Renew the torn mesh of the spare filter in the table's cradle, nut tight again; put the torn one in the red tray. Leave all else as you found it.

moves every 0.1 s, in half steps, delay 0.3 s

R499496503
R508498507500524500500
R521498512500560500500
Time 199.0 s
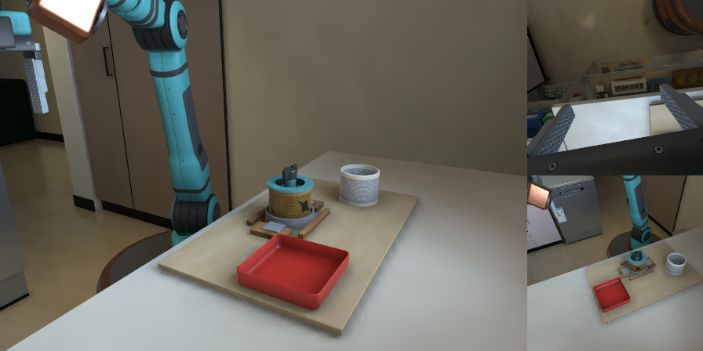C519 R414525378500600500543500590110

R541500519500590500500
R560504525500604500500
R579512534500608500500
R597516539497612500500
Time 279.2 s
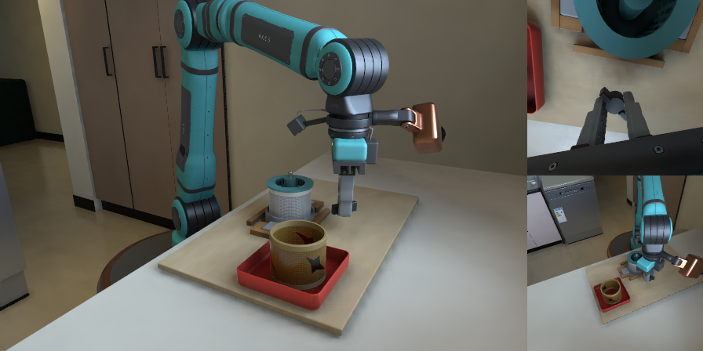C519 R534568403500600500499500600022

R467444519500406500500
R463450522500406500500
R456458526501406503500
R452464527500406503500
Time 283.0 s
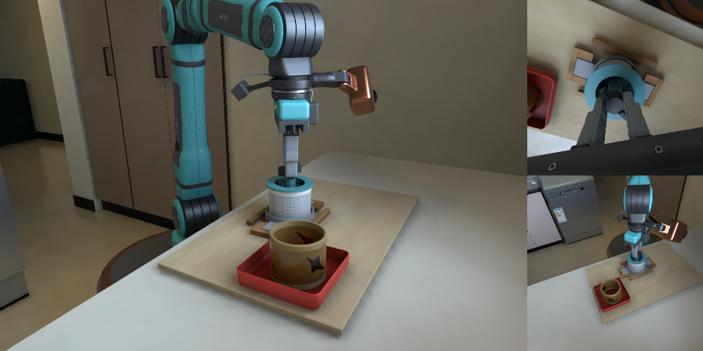C519 R512557415500600500516500599022

R500502503500636500500
R499502504500638500500
R498502504500638500500
R499502504500638500500
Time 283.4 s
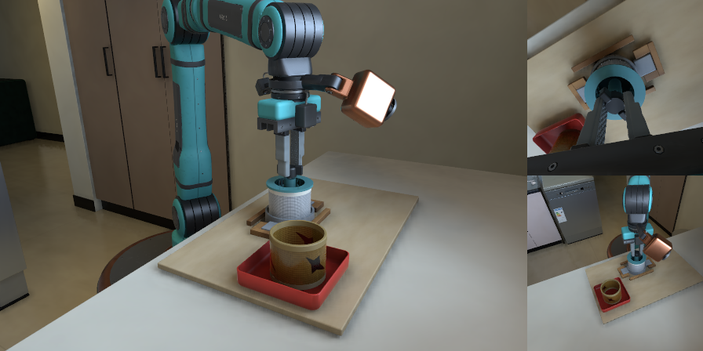C519 R512557415500600500578500563022

R500502504500638500500
R501502504500638500500
R499502503500638500500
R499502503500638500500
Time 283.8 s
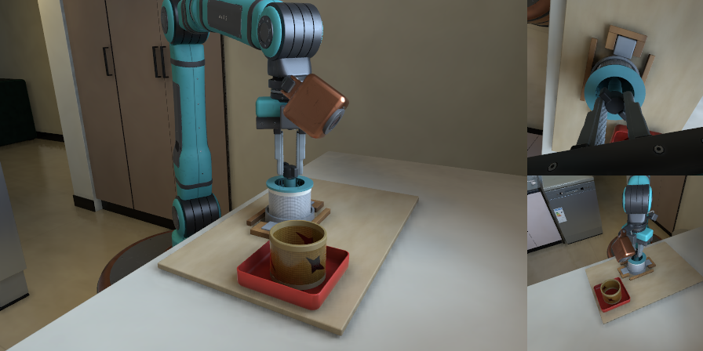C519 R512557415501600500597500475022

R500502503500638500500
R501502503500638500500
R501502503500638500500
R500502502500638500500
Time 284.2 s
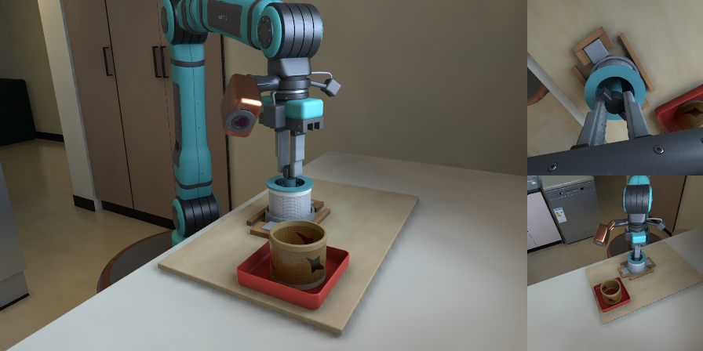C519 R512557415500600500547499412022

R500502502500638500500
R500502502502630500500
R499502503502592499500
R500502503
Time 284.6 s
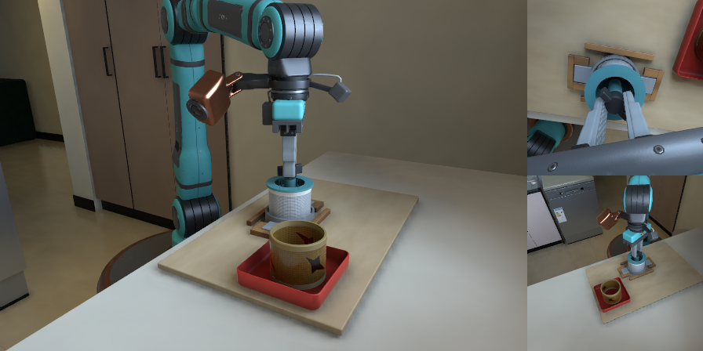C519 R512557415500600500466500406022

R500502503500514500500
hold
hold
R500502503500502500534
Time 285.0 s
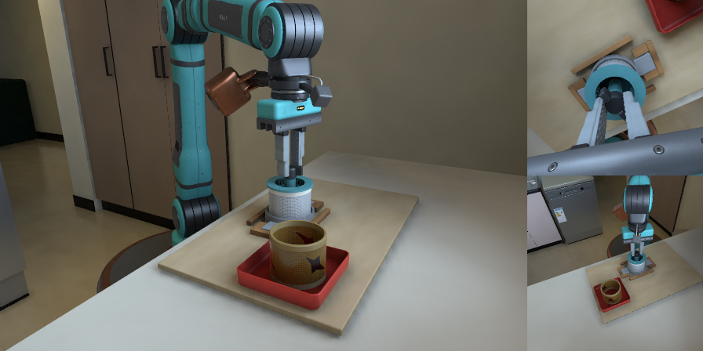C519 R512557415500600500425500434022

hold
hold
hold
R499496502500492500500
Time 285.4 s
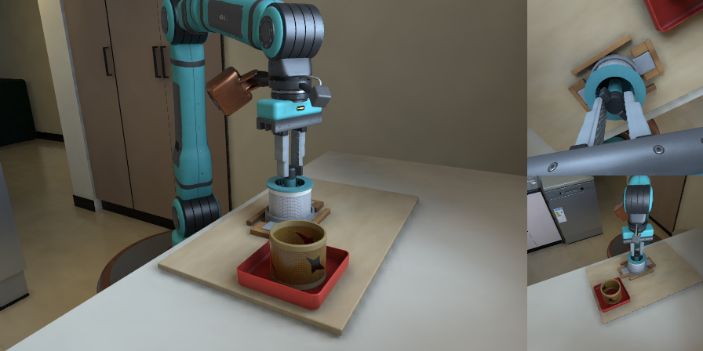C519 R512558415500600500425500434035

R499496502500454500500
R499496502500412500500
R499496504500382500500
R500498503500372500500
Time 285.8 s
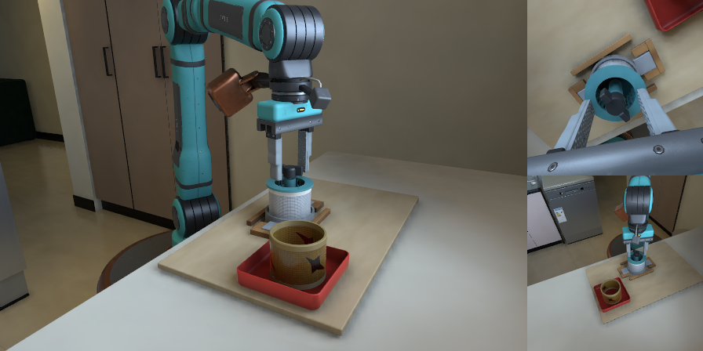C519 R512558415500600500426500433056

R499498503500368500500
R499498502500368498500
R498496502498368498500
R499496504498370500500
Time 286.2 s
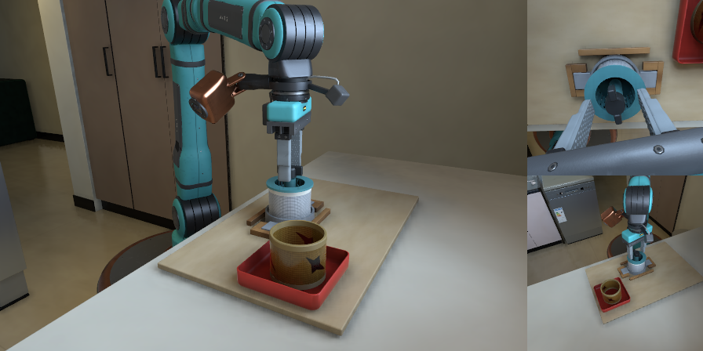C519 R512558415500600500476500403056

R499496502498368499500
R499496502500368500500
R499498501499368499500
R500498503499370498500
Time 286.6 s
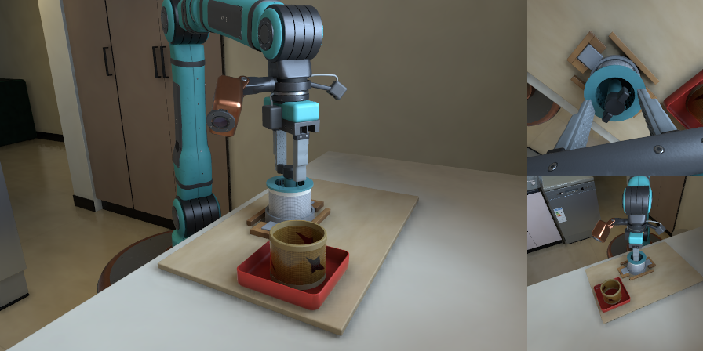C519 R512558415500600500553500415056

R500498504499370498500
R498496502500370500500
R498496502500368500500
R500496502498368500500
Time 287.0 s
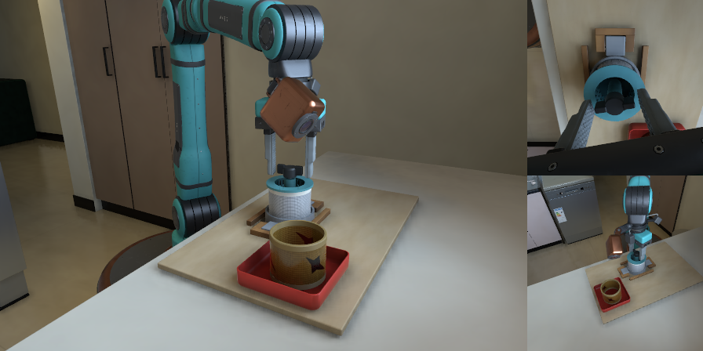C519 R512558415500600500598500479056

R499496502499368497500
R499496502501370498500
R499498501500370500500
R499498503500370500500
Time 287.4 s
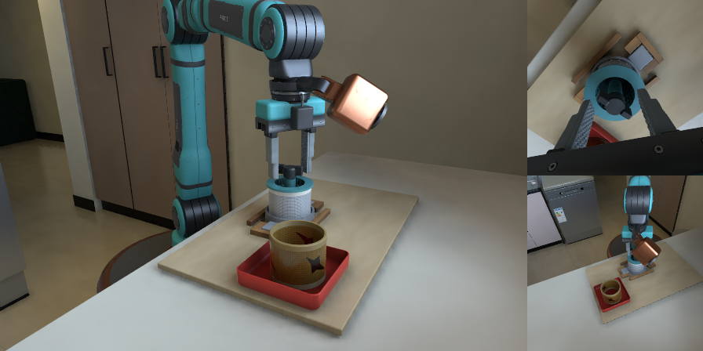C519 R512558415500600500577501564056

R499498503500368500500
R498496502500368500500
R498498502500368500500
R500496502500368500500
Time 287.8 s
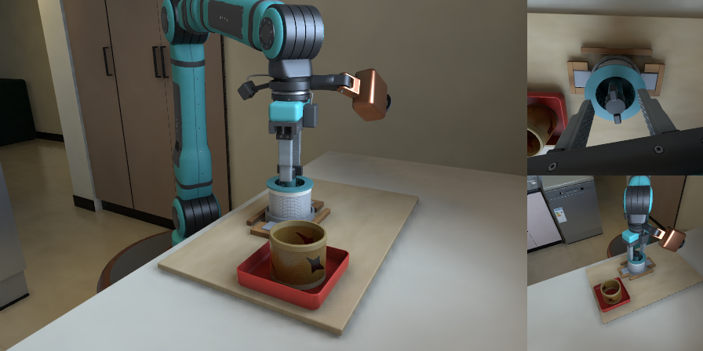C519 R512558415500600499508501600056

R499496502502370501500
R500496503502376501500
R500498503501414501500
R499498503500456500500
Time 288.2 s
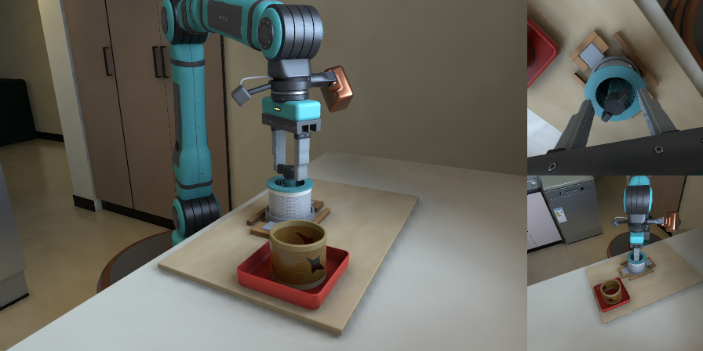C519 R512558415500600499441501581056

hold
hold
hold
R499496503500500500481
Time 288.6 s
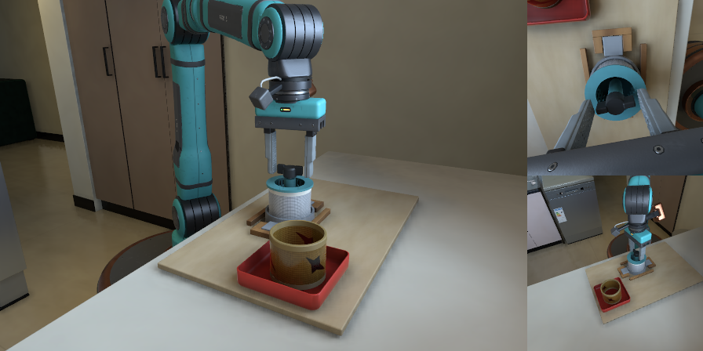C519 R512558415500600500407500536056

hold
hold
hold
R499498503498508501500
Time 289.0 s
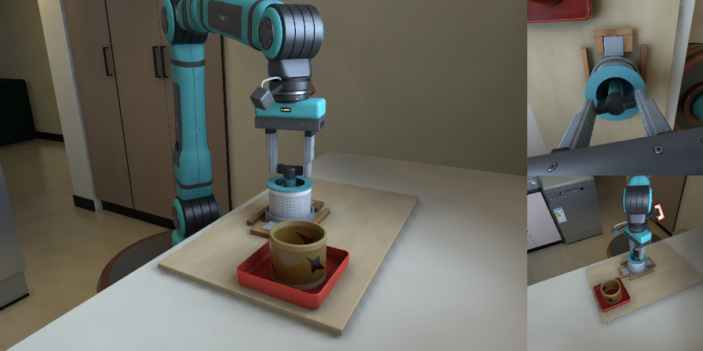C519 R512558415500600500406500535045

R499498503498546501500
R499498503500588500490
R499498503500618500500
R499498503500628500500
R500498503500630500500
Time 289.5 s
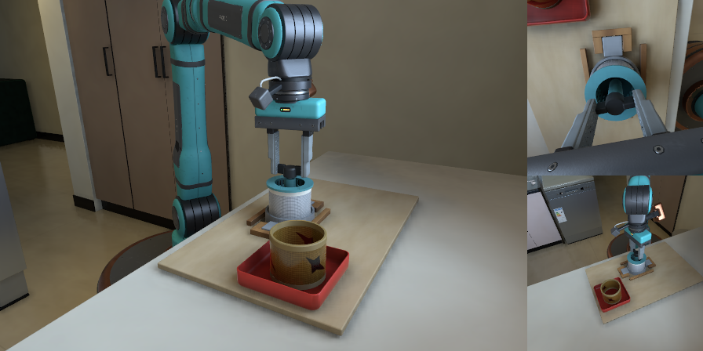C519 R512558415500600500412500548045

R499498502500632500500
R499498502500632500500
R500498502498632500500
R500498504498632500500
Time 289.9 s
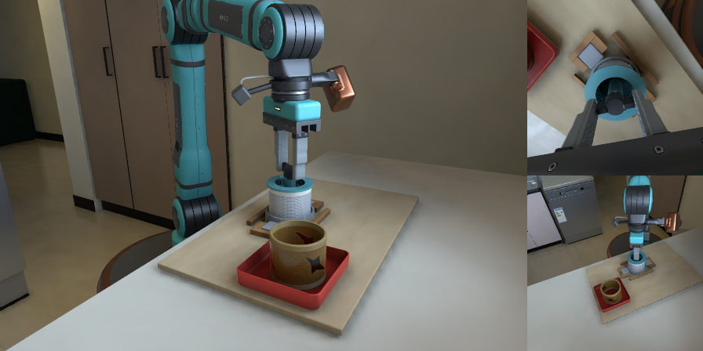C519 R512558415500600500462500592045

R499498504498632498500
R499498503499630498500
R500498503499630498500
R500498503500630500500
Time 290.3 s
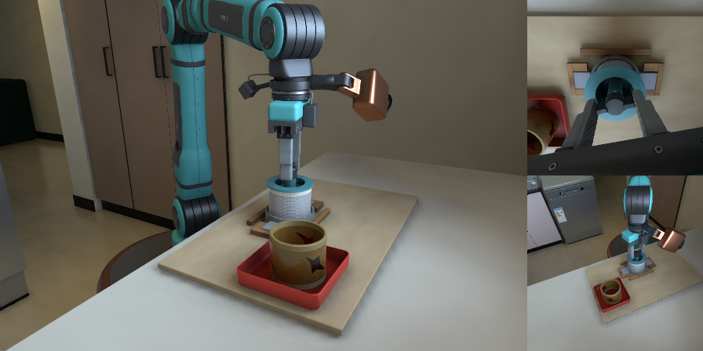C519 R512558415500600500549500587045

R501498503500632500500
R499498502500632500500
R500498502500632500500
R500498502500632500500
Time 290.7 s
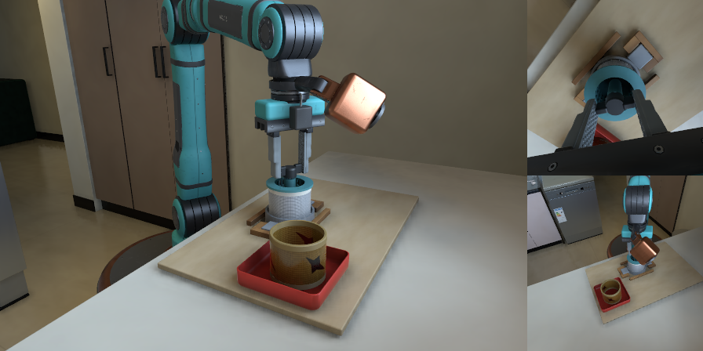C519 R512558415500600500593500536045

R500498502500632500500
R499498503500632500500
R498498501499630498500
R499498501499630499500
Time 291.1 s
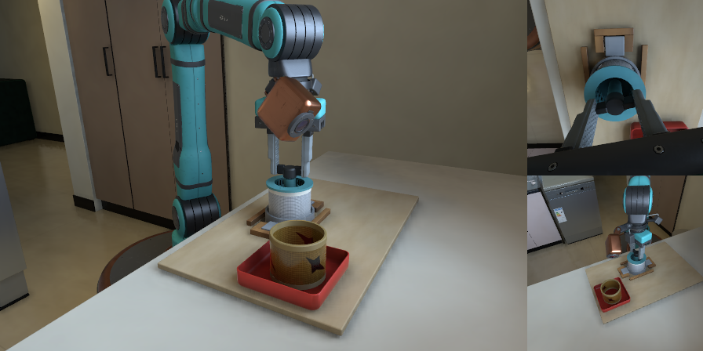C519 R512558415500600500591500458045

R499498502500632500500
R499498502500632500500
R500498502500632500500
R500498502500630500500
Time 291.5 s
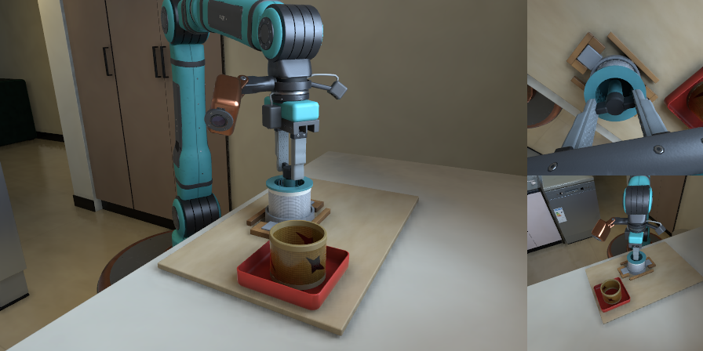C519 R512558415500600500533500406045

R501498502500624500500
R499498503500588500500
hold
hold
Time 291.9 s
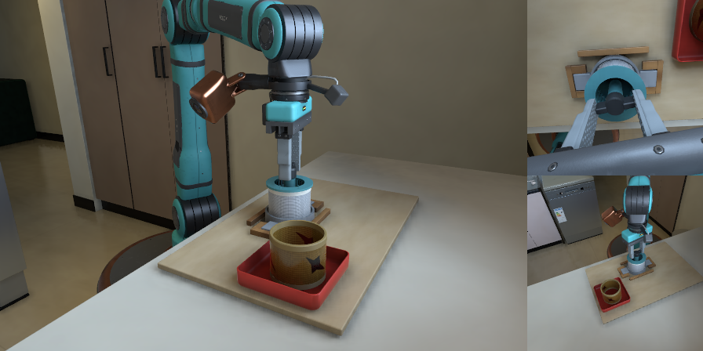C519 R512558415500600500446500416045

hold
hold
R499498502500500500511
hold
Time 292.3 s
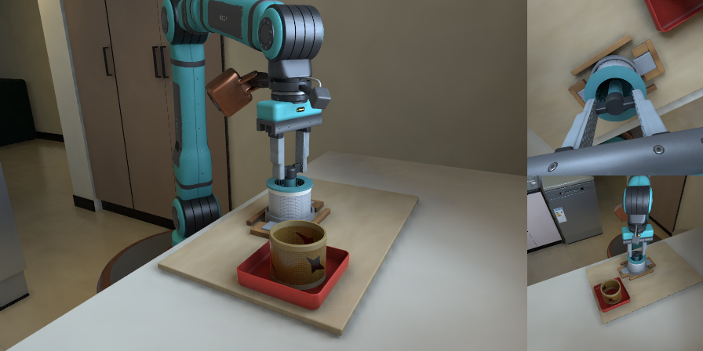C519 R512558415500600500425500434045

hold
hold
R500496503500476500500
R500496503500436500500
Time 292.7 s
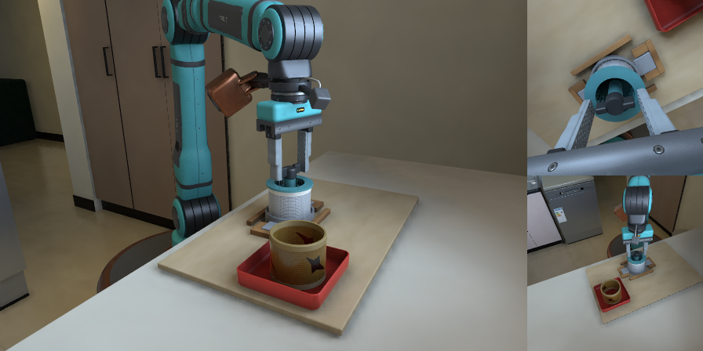C519 R512558415500600500425500434056

R500496503500398500500
R500498503497378500500
R499498503497372499500
R499498503498370501500
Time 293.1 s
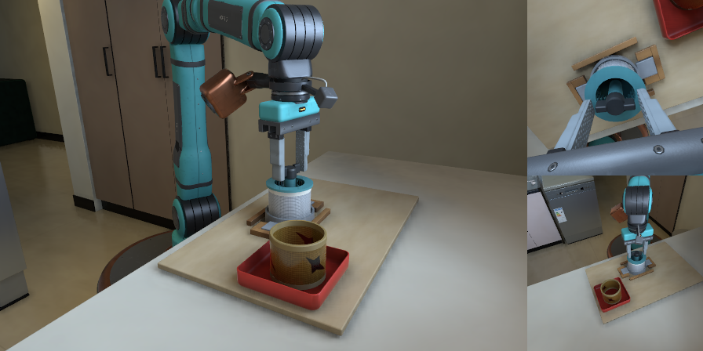C519 R512558415500600501441501420056

R498496502500370500500
R498496502500370500500
R499496504498372500500
R498498504498372499500
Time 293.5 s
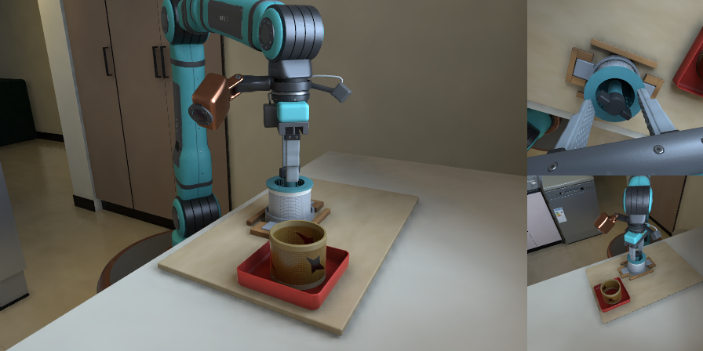C519 R512558415500600500524500403056

R499498504498372499500
R499498501499370499500
R499496503499370498500
R499496503500372500500
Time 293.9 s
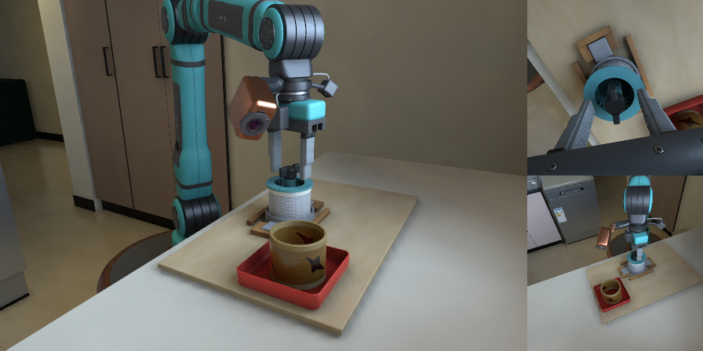C519 R512558415500600500585500448056

R498496502500372500500
R498498502500372500500
R500498502500372498500
R498498504501372498500
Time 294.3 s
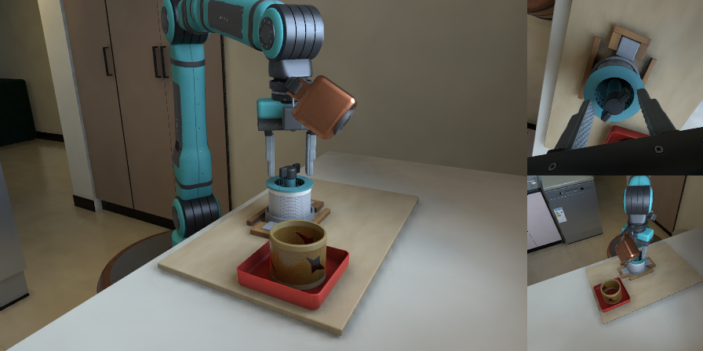C519 R512558415500600500599500514056

R499498502500372500500
R499498501499370499500
R499496503500370500500
R499496503500372500500
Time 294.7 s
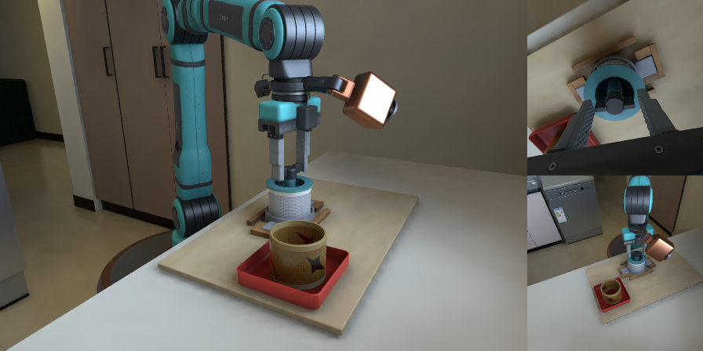C519 R512558415500600500552500585056

R500496502500372500500
R500498502500372500500
R500498502502394500500
R498498504502436501500
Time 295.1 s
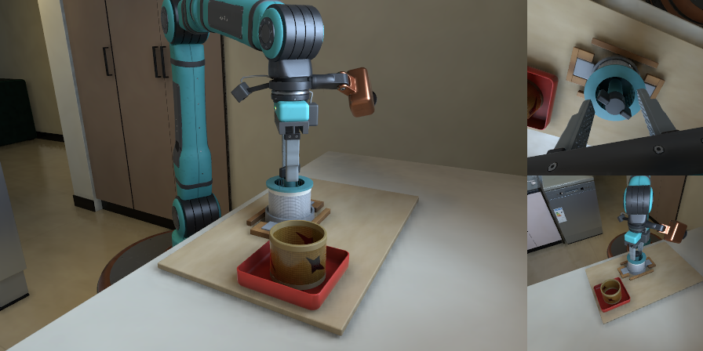C519 R512558415500600499486501599056

hold
hold
hold
hold
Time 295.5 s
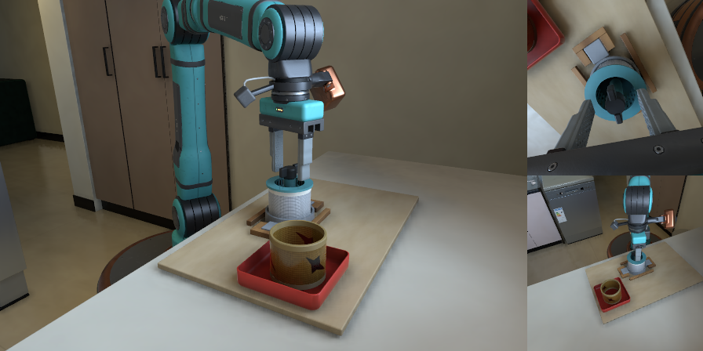C519 R512558415500600500434500575056

R499496502500500500460
R499496502500500500460
R499496502500500500465
R500498503
hold
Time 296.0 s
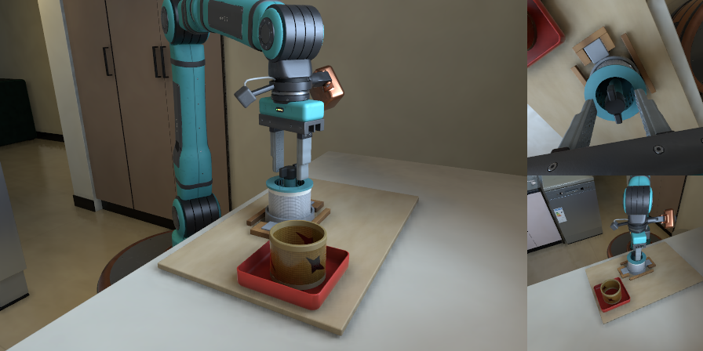C519 R512558415500600500434500575039

hold
R500498503498524499500
R500498503500566500490
R500498503500604500500
R499498502500622500500
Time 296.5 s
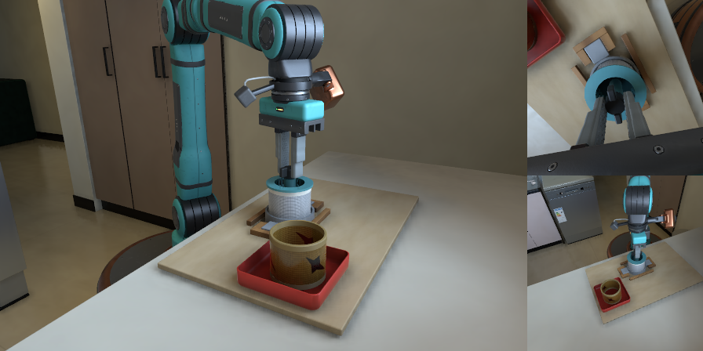C519 R512558415500600500435500576023

R498498504498628499500
R499498504498628498500
R498498504498630500500
R498498502500628500500
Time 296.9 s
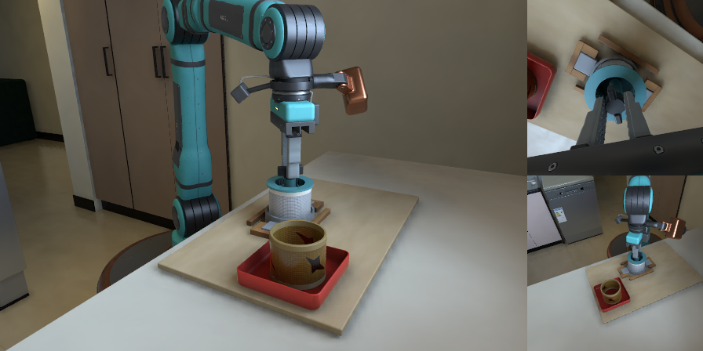C519 R512558415500600500489499599023

R499498503500630500500
R499498503500628500500
R500498503500628500500
R499498502500628500500
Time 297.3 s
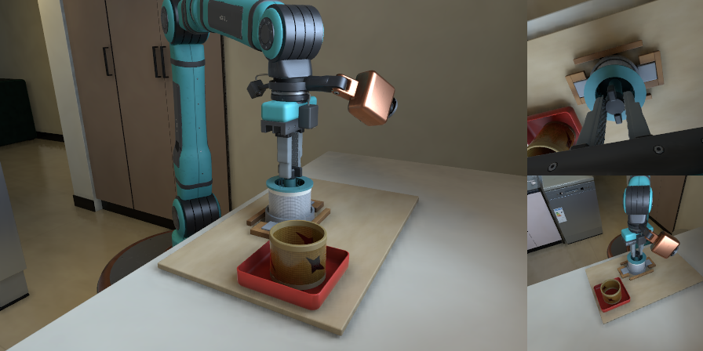C519 R512558415500600500562500578023

R499498502500630500500
R500498502500630500500
R500498502500630500500
R500498502500628500500
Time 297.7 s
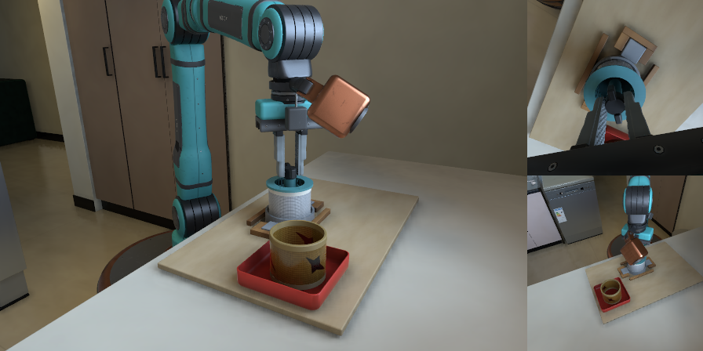C519 R512558415500600500600500502023

R499498503500628500500
R499498503500628500500
R500498503500630500500
R499498502500630500500
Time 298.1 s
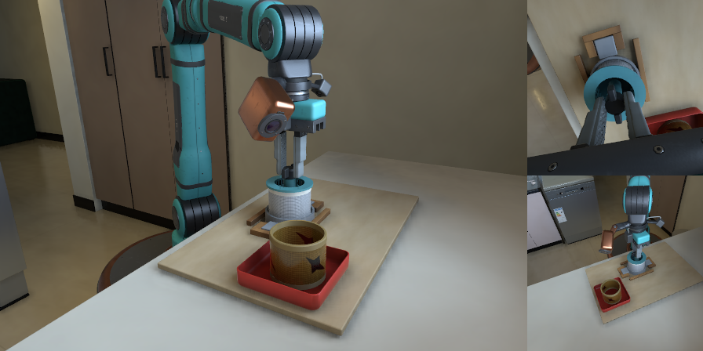C519 R512558415500600500578500438023

R499498502500628500500
R500498502500628500500
R500498502500628500500
R500498502500630500500
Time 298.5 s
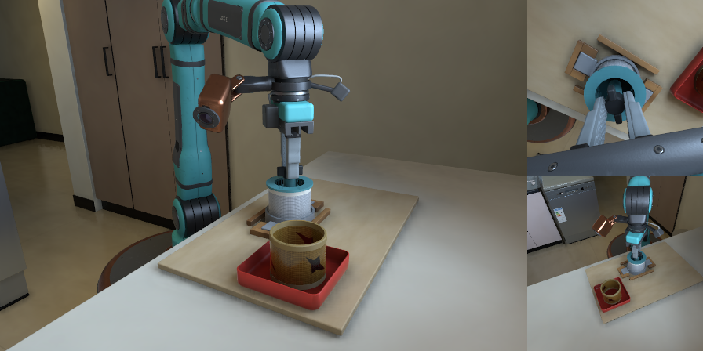C519 R512558415500600500501500400023

R499498503500606500500
R499498503500564500500
hold
hold
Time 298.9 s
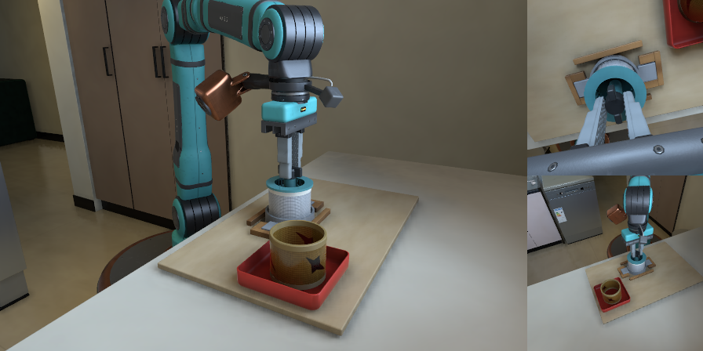C519 R512558415500600500432500427023

hold
hold
R499498502500500500533
hold
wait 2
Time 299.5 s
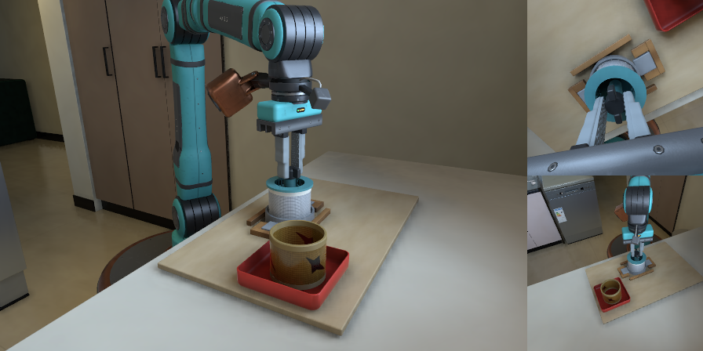C519 R512558415500600500425500434023

hold
hold
R500496503500476500500
R500496503500432500500
R500496503500390500500
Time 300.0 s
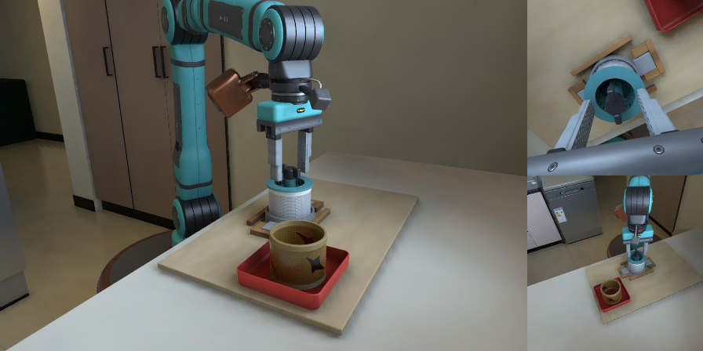C519 R512558415500600500425500434056

R498498504499370498500
R498498504499364498500
R499498503498364501500
R498496502498364500500
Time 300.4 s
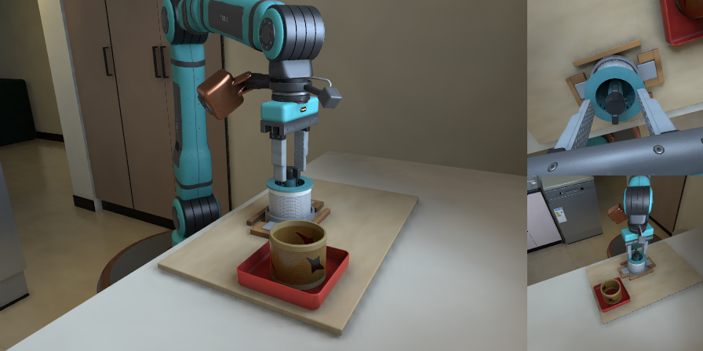C519 R512558415500600500459500409056

R500498502498364500500
R499496504498364499500
R499498502498364499500
R499496502500364500500
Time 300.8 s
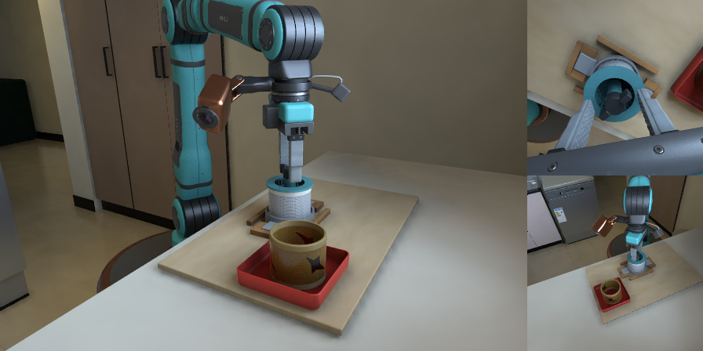C519 R512558415500600500539500408056

R498498501500364500500
R499496503500366500500
R499498504500366498500
R498496504500364498500
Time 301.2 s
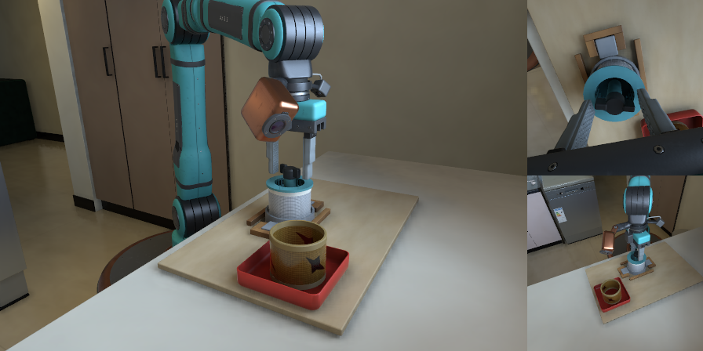C519 R512558415500600500590500457056

R500498502500364498500
R499496502500364500500
R499498502500364500500
R499498501500364500500
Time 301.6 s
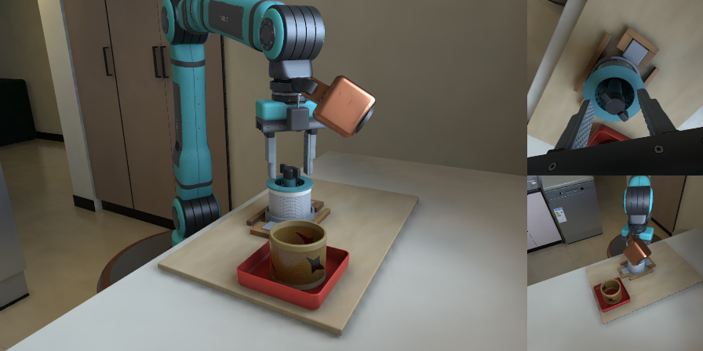C519 R512558415500600500588500547056

R499498503502364499500
R499496503502366499500
R498496502500366500500
R498496502500364500500
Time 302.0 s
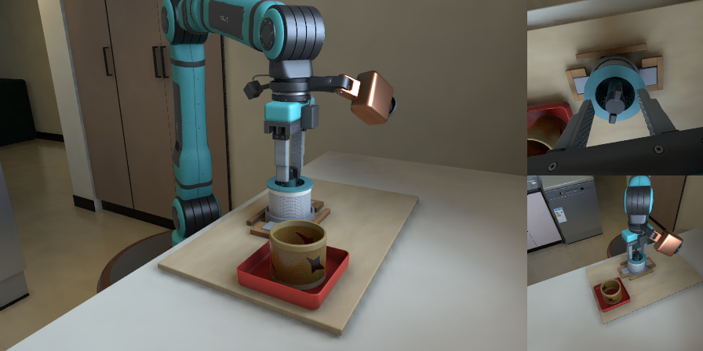C519 R512558415499600500535500594056

R499498502500364500500
R499498502500364500500
R500498503500364500500
R500496503500364500500
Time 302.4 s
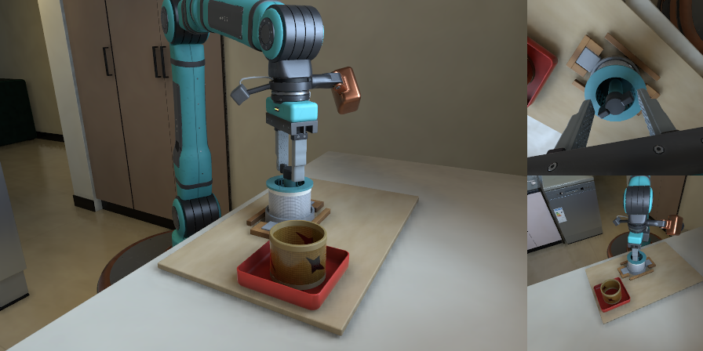C519 R512558415500600499455500589056

R499496503501364502500
R499498502501390502500
R498498502500434502500
hold
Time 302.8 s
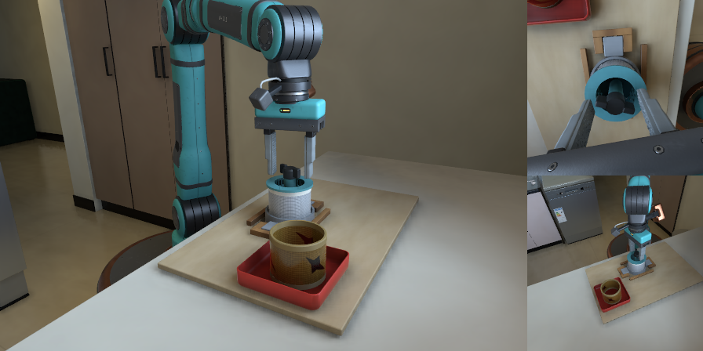C519 R512558415501600499404501527056

R500496502500494500500
hold
hold
hold
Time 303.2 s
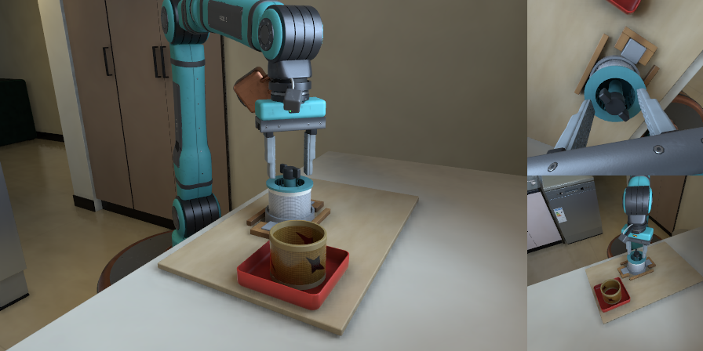C519 R512558415500600500403500478056

R499498504500500500460
R499498504500500500460
R499498504500500500467
hold
